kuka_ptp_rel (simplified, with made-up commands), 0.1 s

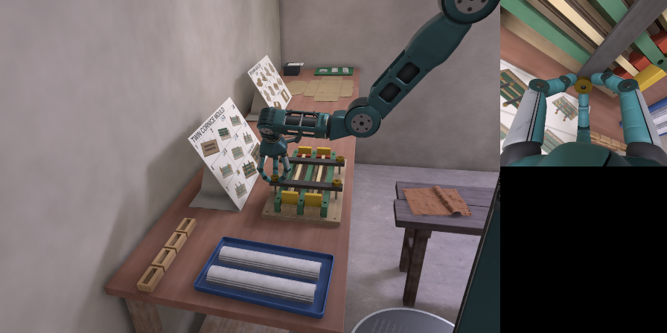R joints -15 28 64 -39 -85 -100, 550 58 88, 0 0 -100, -44 90 0, 28, tips 0 -21 153, 19 11 152, -19 11 153. Torso joints 835. Base. Camera -26 944 701, 54 -70 -47, -82 -57 -8

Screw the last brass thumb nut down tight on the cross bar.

PTP_REL {A1 -0.04, A2 0.45, A3 -0.74, A4 -0.21, A5 -0.96, A6 1.68}
GRIP(9.6)
SET_thumb({thumb_x 0.0, thumb_y 7.3, thumb_z -4.6})
SET_index({index_x -7.7, index_y -4.6, index_z -5.8})
SET_middle({middle_x 7.8, middle_y -4.9, middle_z -6.2})
